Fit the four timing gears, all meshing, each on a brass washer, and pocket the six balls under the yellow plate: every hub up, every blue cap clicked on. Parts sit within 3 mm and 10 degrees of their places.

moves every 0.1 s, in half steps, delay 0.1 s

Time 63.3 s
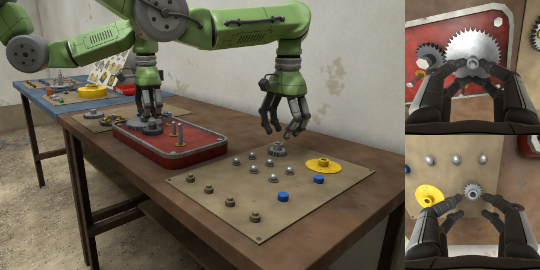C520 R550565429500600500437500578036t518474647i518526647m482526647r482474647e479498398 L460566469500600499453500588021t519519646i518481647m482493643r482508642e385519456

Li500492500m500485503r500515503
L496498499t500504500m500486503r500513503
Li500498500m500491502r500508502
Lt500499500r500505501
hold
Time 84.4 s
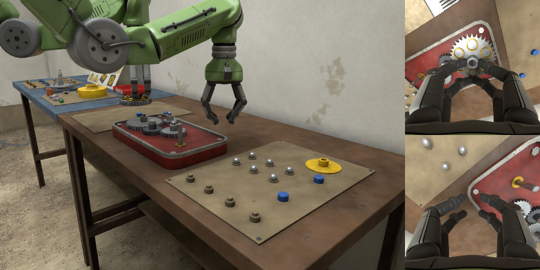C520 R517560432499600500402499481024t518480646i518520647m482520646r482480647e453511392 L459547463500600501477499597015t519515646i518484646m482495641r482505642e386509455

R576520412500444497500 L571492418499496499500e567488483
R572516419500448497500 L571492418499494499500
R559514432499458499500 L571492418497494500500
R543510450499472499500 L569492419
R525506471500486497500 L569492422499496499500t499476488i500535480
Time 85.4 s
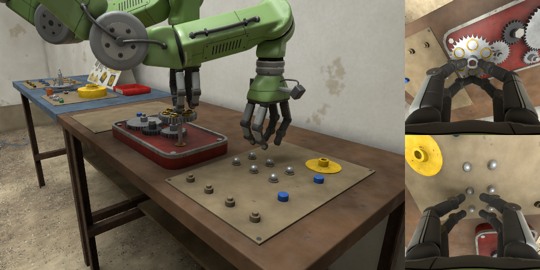C520 R536565411500600500419500442024t518480646i518521647m482520647r482479647e463509387 L490549428499600501471499596015t518515646i518484646m482495641r482505642e415501443

hold
hold
hold
hold
hold
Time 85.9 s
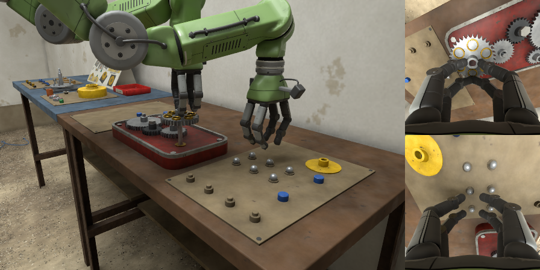C520 R536565411500600500419500442024t518480646i518521647m482520647r482479647e463509387 L491550427500600500471500596015t518515646i518484646m482495641r482505642e416501442

hold
R494496503 L496496504
L494496506
hold
hold
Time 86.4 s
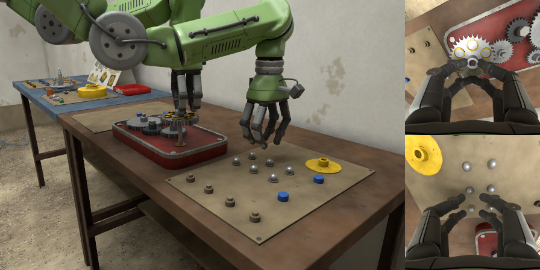C520 R536565411500600500419500442024t518480646i518521647m482520647r482479647e462509387 L490550428500600500471500596015t518515646i518484646m482495641r482505642e415501442

hold
L496498499
R497498500 L496500499
L496504499500502500500
L497504500
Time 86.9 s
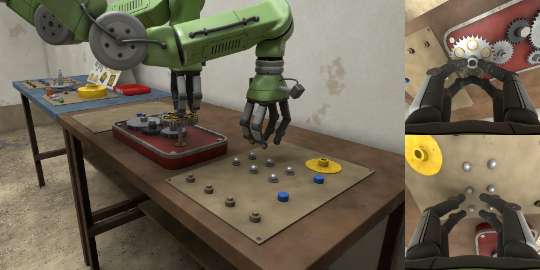C520 R536565411500600500419500442024t518480646i518521647m482520647r482479647e462509387 L490551428500600500471500596015t518515646i518484646m482495641r482505642e415501442

L496508501
L497512500
L497522500
L497528500
L496530501
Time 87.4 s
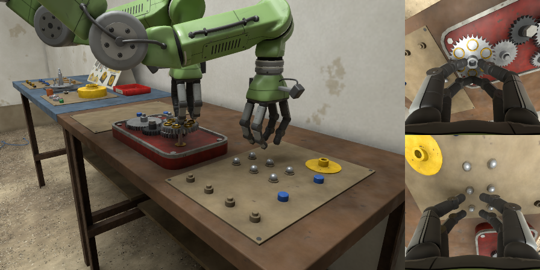C520 R536565411500600500419500442024t518480646i518521647m482520647r482479647e462509387 L490556428500600500471500596015t518515646i518484646m482495641r482505642e415502442

L496528501
L496522501
L497514500
L497508500
L496506501
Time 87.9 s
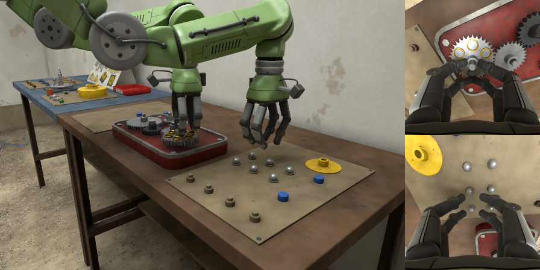C520 R536565411500600500419500442024t518480646i518521647m482520647r482479647e462509387 L490563428500600500471500596015t518515646i518484646m482495641r482505642e414503443

L496504501
L497502500t501477489i500536479
L497500500
L497498500
L496496501
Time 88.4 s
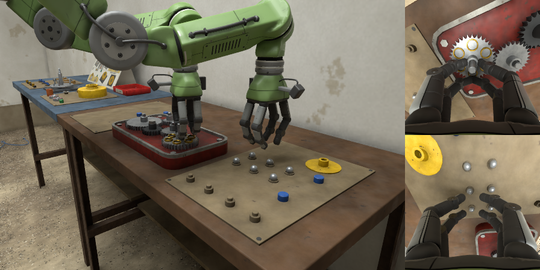C520 R536565411500600500419500442024t518480646i518521647m482520647r482479647e462509387 L490565428500600500471500596015t519515646i518484646m482495641r482505642e414504443

hold
hold
L496498501t500488495i500520491m500512494r500488494
Lt500501500i500501500m500501500r500499500
Li500499500m500499500r500501500
Lt500501500i500499500m500499500r500501500
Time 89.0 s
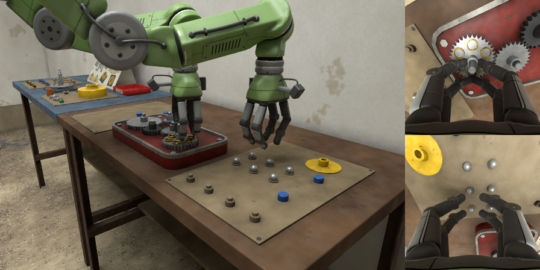C520 R536565411500600500419500442024t518480646i518521647m482520647r482479647e462509387 L490565428500600500471500596017t519516646i518483646m482494642r482506642e414504443

Lt500502499i500499499m500499499r500501499
Lt500503500i500499500m500498500r500502500
Lt500503500i500497500m500497500r500503500
Lt500501500i500498500
Lm500496501r500504501
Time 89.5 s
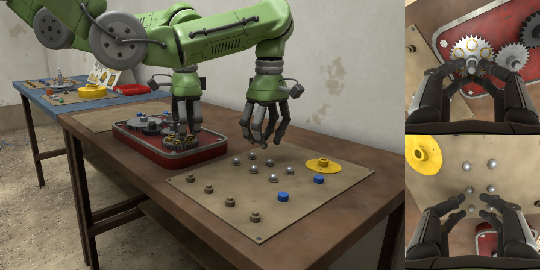C520 R536565411500600500419500442024t518480646i518521647m482520647r482479647e463509387 L490565428500600500471500596025t519520646i518479646m482491642r482510642e414504443

Lt500501500m500492502r500507502
Lm500491503r500509503
L497498500m500492503r500508503
L497486500m500495502
L497466500m500497501r500503501
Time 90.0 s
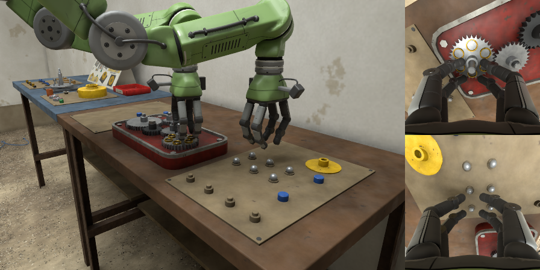C520 R536565411500600500419500442024t518480646i518521647m482520647r482479647e463509387 L490564428500600500471500596026t519521646i518479646m482481646r482520646e414504443

L494446511t500505501i500495501m500494501r500506501
L487434527500498500500
L477438556500496500500i500496500
L466456589500492500500t500501500
R493492507 L457478611501490501500m500499500
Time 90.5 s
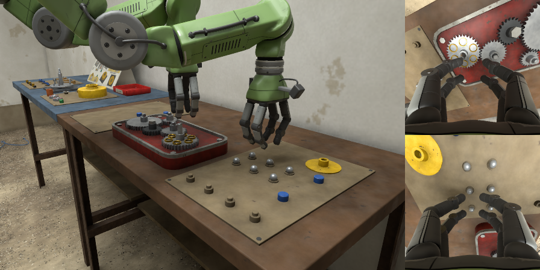C520 R536565411500600500419500442024t518480646i518521647m482520647r482479647e463509387 L486551438501600500469501595035t519526647i518474647m482475647r482525647e410504447

R484480518500502500500 L453496621501490501500
R468478539500504500500 L451508622501490501500
R448486561500506500500 L453514621501488501500
R432496580500508500500 L453518621501488501500
R425500592500508500500 L451520619501488501500
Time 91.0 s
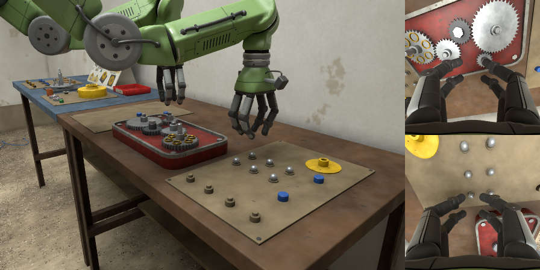C520 R528562421500600500417500445024t518480646i518521647m482520647r482479647e459510389 L476552466501600500461501592036t519526647i518474646m482474647r482525647e402508456

R424504596500508500500 L453522618501490501500
R424506596501508501500 L453522618501490501500
R426504591501508501500 L454520620501490501500
R432502582501508501500 L453520618501488501500
R445502567501506501500 L454520617503488500500
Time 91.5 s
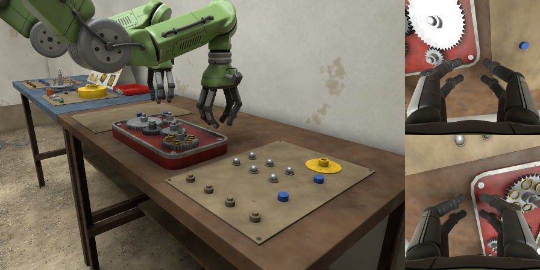C520 R508563447500600500412500452024t518480646i518521647m482520647r482479647e450512397 L463558500500600499451501587036t519526647i518474646m482474647r482525647e395510467

R460502547501504501500 L454520617503490500500
R476500526 L454520617503490500500
R489498511 L456518615501490499500
R497498503 L456518615503488500500
L454518617501488501500
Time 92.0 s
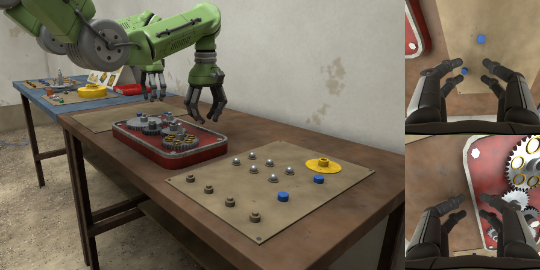C520 R502563454500600500412500453024t518480646i518521647m482520647r482479647e449512399 L453563527500600499444501583036t519526647i518474646m482474647r482525647e394509476

L457518614503490500500
L460516605501492499500
L468514584501492499500
L475508560
L485504534503498500500
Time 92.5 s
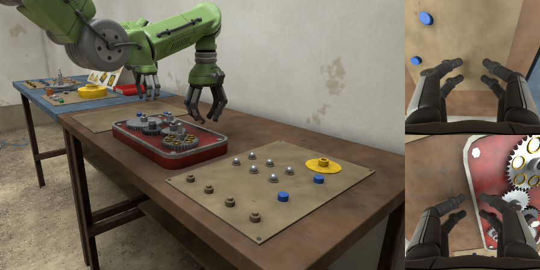C520 R502563454500600500412500453024t518480646i518521647m482520647r482479647e449512399 L443568553500600499437501578036t519526647i518474646m482474647r482525647e396503491

L494498514
hold
hold
hold
hold
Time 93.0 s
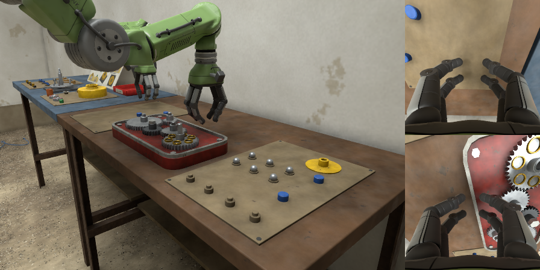C520 R502563454500600500412500453024t518480646i518521647m482520647r482479647e449512399 L442568556500600500437500578036t519526647i518474646m482474647r482525647e396502494

hold
hold
R500500497 L500498494
R501500496
hold
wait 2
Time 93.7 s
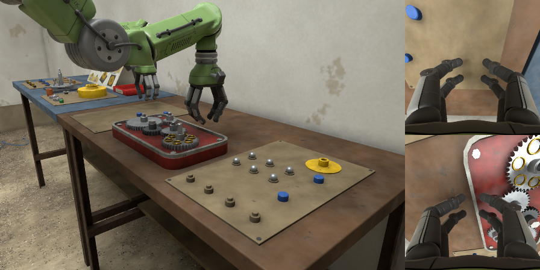C520 R503563454500600500412500453024t518480646i518521647m482520647r482479647e449512399 L442568556500600500437500578036t519526647i518474646m482474647r482525647e396502494

B500497500
B501486500
B502471500
B502456500
B502447500
B502442500
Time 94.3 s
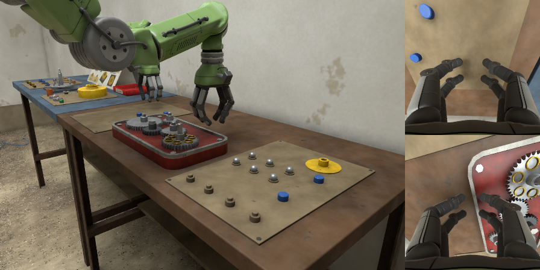C520 R509563448500600499412500453024t518480646i518521647m482520647r482479647e456512391 L448569550501600499437501578036t519526647i518474646m482474647r482525647e403502486

B502443500
B502449500
B502460500
B501474499
B500489499
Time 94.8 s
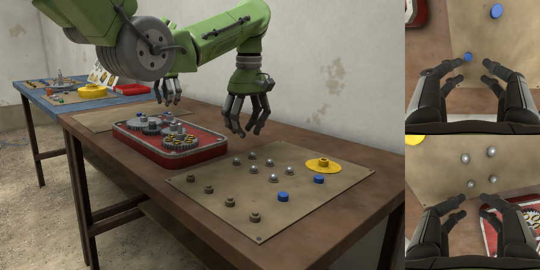C520 R528564425499600501412500453024t518480646i518521647m482520647r482479647e474512371 L468568527500600500437500578036t519526647i518474646m482474647r482525647e420502466

hold
hold
hold
hold
hold
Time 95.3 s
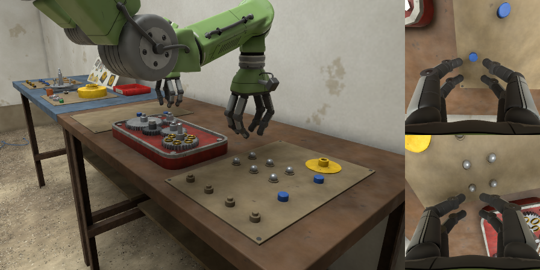C520 R528563424500600500412500453024t518480646i518521647m482520647r482479647e476512369 L468569526500600500437501578036t519526647i518474646m482474647r482525647e422502464

hold
hold
hold
hold
hold
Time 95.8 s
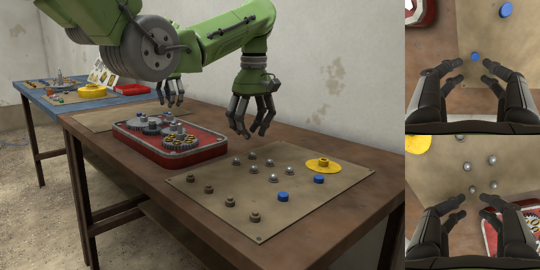C520 R529563424500600500412500453024t518480646i518521647m482520647r482479647e476512369 L469568526500600500437500578036t519526647i518474646m482474647r482525647e422502464

hold
hold
R487504487500494500500
R472510477500486500500
R457516467500478500500
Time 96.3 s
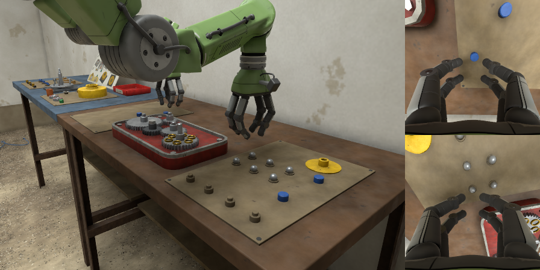C520 R528564423500600500412500452024t518480646i518521647m482520647r482479647e475512368 L469568526500600500437500578036t519526647i518474646m482474647r482525647e422502464

R450520463500474500500
R455518465500478500500
R469512474500484500500
R483506486
hold
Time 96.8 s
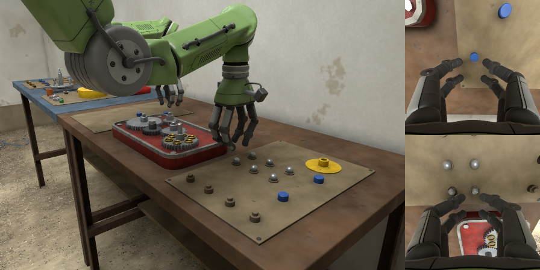C520 R518568415500600500422500437024t518480646i518521647m482520647r482479647e466516359 L469568526500600500437500578036t519526647i518474646m482474647r482525647e422502464

hold
hold
hold
R500516497
R500532497
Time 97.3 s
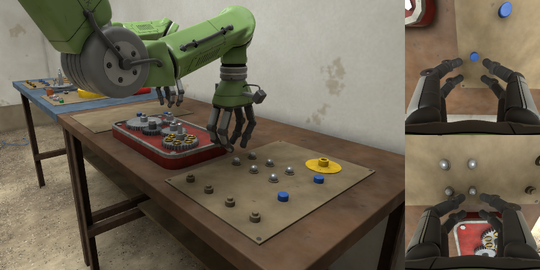C520 R517568415500600500423500436024t518480646i518521647m482520647r482479647e465516359 L469568526500600500437500578036t519526647i518474646m482474647r482525647e422502464

R499538499
R499530499
R499520499
R500512497
hold
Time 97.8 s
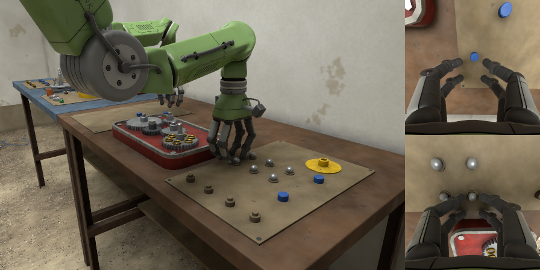C520 R517576415500600500423500436024t518480646i518521647m482520647r482479647e465517358 L469568526500600500437500578036t519526647i518474646m482474647r482525647e422502464

hold
hold
R499500499t500504500i500495500m500495500r500505500
hold
Rt500504500i500495500m500495500r500505500
Rt500504500i500495500m500495500r500505500
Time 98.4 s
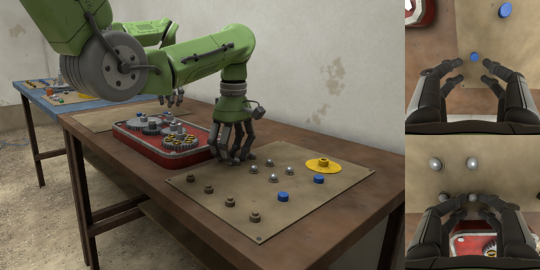C520 R517577415500600500423500436017t518484646i518517647m482516647r482483647e465517358 L469568526500600500437500578036t519526647i518474646m482474647r482525647e422502464

Rt500504500i500495500m500496500r500505500
Rt499500500i500498499m500499499r500501499
Rt500503499i500493497m500495498r500505498
Rt500506497i500489495m500492496r500508496
Ri500491496
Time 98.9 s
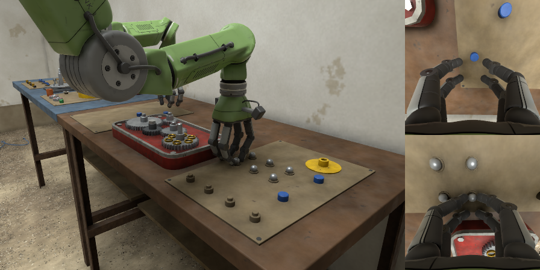C520 R517577415500600500423500436013t518485647i518515646m482512646r482488646e465517358 L469568526500600500437500578036t519526647i518474646m482474647r482525647e422502464

Rt500507498i500490497m500494498r500506498
Rt500506498
hold
Rr500503499
R499490499
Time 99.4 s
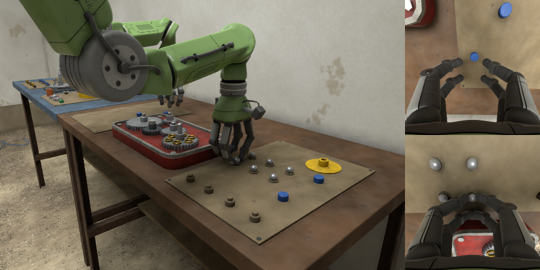C520 R517577415500600500423500436011t518486646i518514646m482506644r482493644e465517358 L469568526500600500437500578036t519526647i518474646m482474647r482525647e422502464

R499472499
R490450498500490500500
R476432498500474500500
R463432499500458500500
R453444501500444500500
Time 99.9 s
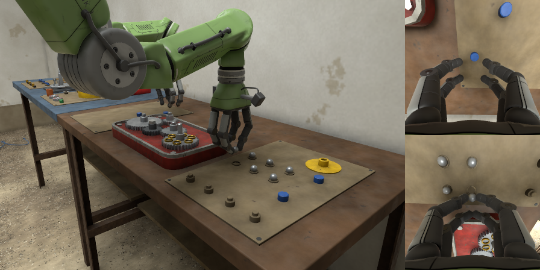C520 R515568415500600500428500430011t518486646i518514646m482506644r482493644e464516358 L469568526500600500437500578036t519526647i518474646m482474647r482525647e422502464

R449456499500436500500
R449466499499432501500
R450472501499432501500
R449476502499434501500
R448478501500434500500
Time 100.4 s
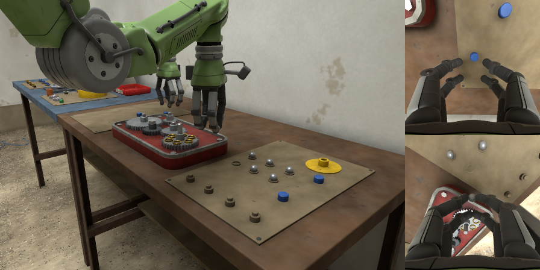C520 R502556415500600500481500402011t518486646i518514646m482506644r482493644e458513353 L469568526500600500437500578036t519526647i518474646m482474647r482525647e422502464

R449480499500434500500
R449486499501434501500
R449492499500434503500
R449502499499434501500
R452516499500436500500
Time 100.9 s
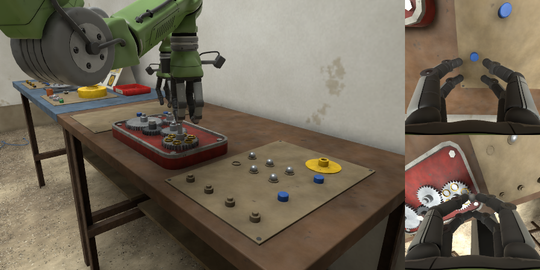C520 R490553416500600500534500406011t518486646i518514646m482506644r482493644e455510350 L469568526500600500437500578036t519526647i518474646m482474647r482525647e422502464

R460530499500450500500
R475538500501472501500
R487532498
hold
hold
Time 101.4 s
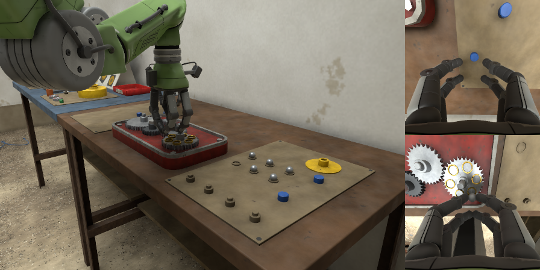C520 R481560416500600500565500424011t518486646i518514646m482506644r482493644e453512346 L469568526500600500437500578036t519526647i518474646m482474647r482525647e422502464

hold
hold
hold
R500508497
R499518499
R499522499
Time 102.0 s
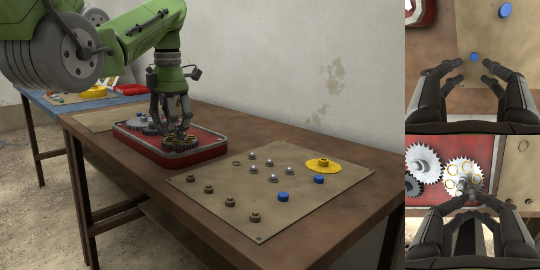C520 R481561416500600500565500424011t518486646i518514646m482506644r482493644e453512345 L469568526500600500437500578036t519526647i518474646m482474647r482525647e422502464

R499518499
R500514497
R500510497t500507497i499491497
R500506497
R499502499
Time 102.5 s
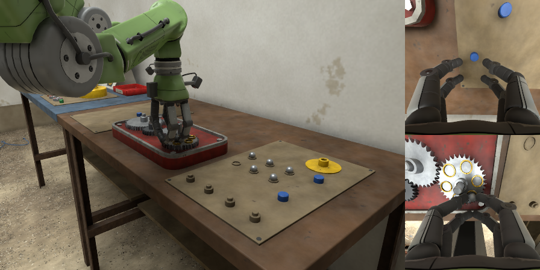C520 R481565416500600500565500424011t518487646i518514647m482506644r482493644e453513345 L469568526500600500437500578036t519526647i518474646m482474647r482525647e422502464

hold
hold
hold
Rt500503499i499495499m500499500r500501500
Rt500499500i500499500m500499500r500501500
Ri500501500m500501500r500499500
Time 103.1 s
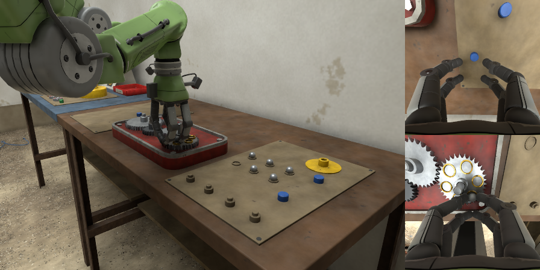C520 R481566416500600500565500424012t518486646i518515647m482507644r482493644e453513345 L469568526500600500437500578036t519526647i518474646m482474647r482525647e422502464

Rt500498500i500501500m500502500r500498500
Rt500498500i500502500m500503500r500497500
Rt500497500i500503500m500503500r500497500
Rt500496500i500505499m500509501r500492501
Rm500509501r500491501
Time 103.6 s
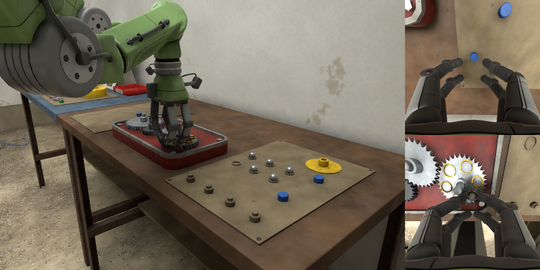C520 R481566416500600500565500424019t518483646i518517647m482510644r482490644e453513345 L469568526500600500437500578036t519526647i518474646m482474647r482525647e422502464

Rt500498500m500508502r500492502
Ri500501500m500505501r500495501
Rm500503501r500497501
hold
R500486497
R501464499
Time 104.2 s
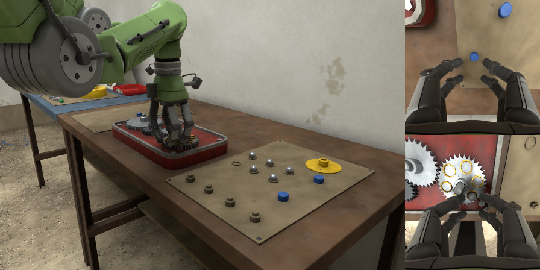C520 R481566416500600500565500424025t518480646i518521646m482520646r482480646e453513345 L469568526500600500437500578036t519526647i518474646m482474647r482525647e422502464

R513446499500504500500
R531436500500510500500
R562452504500520500500
R595482506500532500500
R616514507497540500500
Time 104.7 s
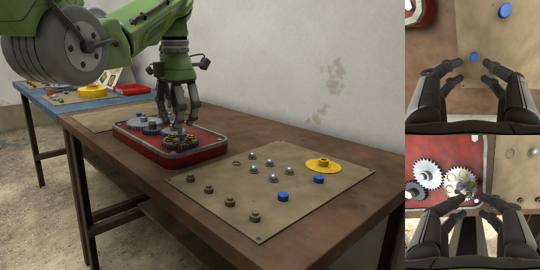C520 R488554417500600501559501419025t518480646i518521646m482520646r482480646e455510349 L469568526500600500437500578036t519526647i518474646m482474647r482525647e422502464

R624534507499544499500
R622544507500542497500
R614548506501540499500
R589546505501532499500
R555542502500518497500
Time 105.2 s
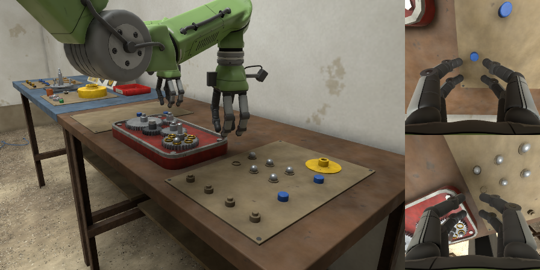C520 R521563419499600500523500403025t518480646i518521646m482520646r482480646e470511364 L469568526500600500437500578036t519526647i518474646m482474647r482525647e422502464

R527530499501508496500
R508514500
hold
hold
hold
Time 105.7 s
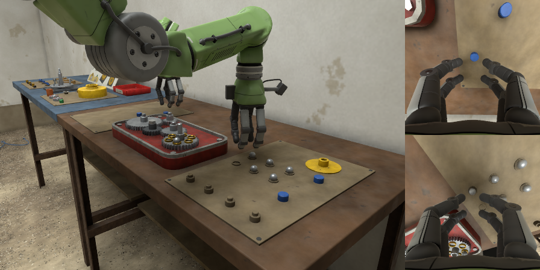C520 R526568419500600500518500402025t518480646i518521646m482520646r482480646e472511365 L469568526500600500437500578036t519526647i518474646m482474647r482525647e422502464

hold
R499516499
R499532499
R499538499
R499530499
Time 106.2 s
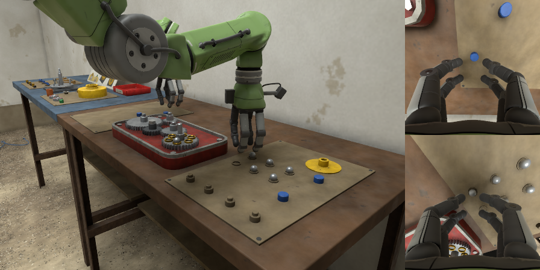C520 R526572420500600500518500402025t518480646i518521646m482520646r482480646e472512364 L469568526500600500437500578036t519526647i518474646m482474647r482525647e422502464

R499520499
R499512499
hold
R499502499
Rt500502500i500498500m500499500r500502500
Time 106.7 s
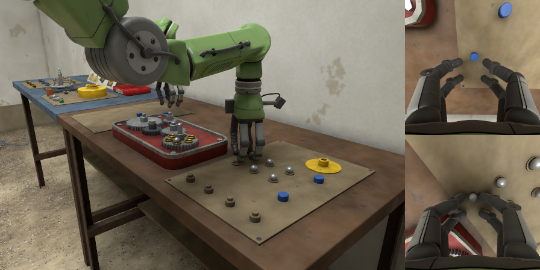C520 R526577420500600500518500402024t518480646i518520646m482519646r482480646e472513364 L469568526500600500437500578036t519526647i518474646m482474647r482525647e422502464

Rt500504500i500495500m500496500r500505500
Rt500504500m500497501
Rt500504500i500495500m500497501r500505500
Rt500504500i500495500m500496500r500505500
Rt500504500i500501500m500495500r500504500
Rt500503499i500495498m500495498r500504498
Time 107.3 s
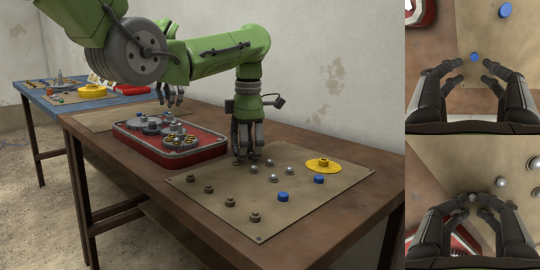C520 R526577420500600500518500402014t518486647i518516647m482514647r482487647e472513364 L469568526500600500437500578036t519526647i518474646m482474647r482525647e422502464

Rt500505497i500490496m500492496r500508496
Ri500488496m500493497
Rt500505498i500488496m500494498r500506498
hold
Ri500490497
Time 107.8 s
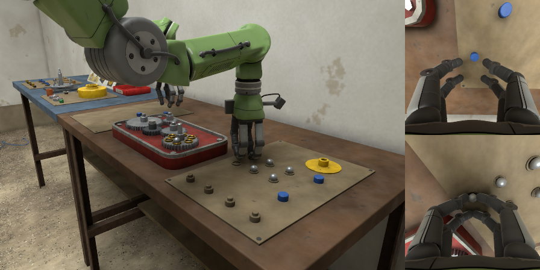C520 R526577420500600500518500402011t518487646i518514646m482507644r482493644e472513364 L469568526500600500437500578036t519526647i518474646m482474647r482525647e422502464

Rt500506498
R499496499
R499480499
R496458499
R483428500500504500500
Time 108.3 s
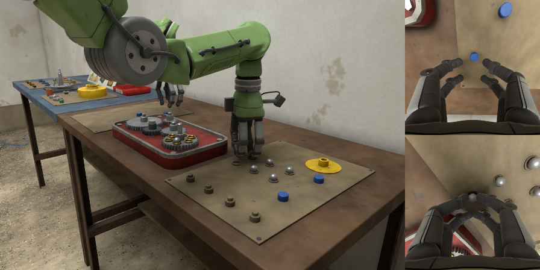C520 R526574420500600500518500402011t518487646i518514646m482507644r482494644e472513364 L469568526500600500437500578036t519526647i518474646m482474647r482525647e422502464

R465406501500508500500
R436404506499518501500
R411418509499526501500
R388442511499534501500
R377464514499538501500
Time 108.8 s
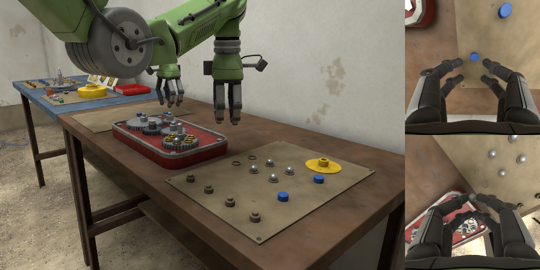C520 R508552422501600501500501400011t518487646i518514646m482507644r482494644e464510361 L469568526500600500437500578036t519526647i518474646m482474647r482525647e422502464

R370484515500540503500
R371500514500540503500
R387522510500536503500
R408540509500528503500
R441548505500516503500
